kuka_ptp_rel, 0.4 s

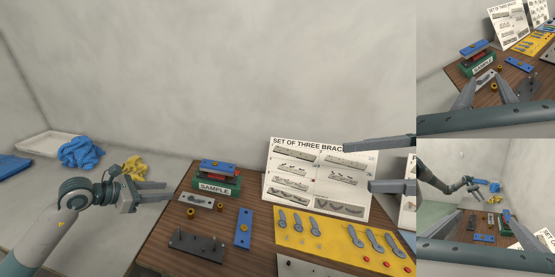R joints 16 63 30 121 -51 82 -27, 430 -341 411, 31 88 -35, 94 -33 2, 128. L joints 23 40 -14 130 -112 70 -7, 568 151 180, 50 -71 -50, -82 -58 0, 50. Torso joints 688. Base. Camera 144 -1 639, 87 0 -49, 0 -100 0

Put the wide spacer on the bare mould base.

R: PTP_REL {A1 -0.03, A2 -0.01, A3 0.07, A4 0.03, A5 0.01, A6 0.02, A7 0.03}
L: PTP_REL {A1 2.04, A2 -4.16, A3 -8.72, A4 -9.08, A5 0.28, A6 0.00, A7 -11.30}
